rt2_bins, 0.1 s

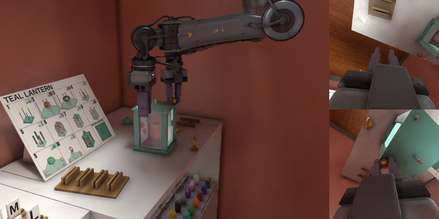R 249 -50 186, 0 0 -100, 69 73 0, 24. L 201 290 244, 0 0 -100, 22 -98 0, 24. Base. Camera -208 1074 522, 39 -87 -30, -91 -40 0

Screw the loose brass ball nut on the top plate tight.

0 128 128 128 128 128 84 217 128 128 128 128 128 128 191 128 128 128
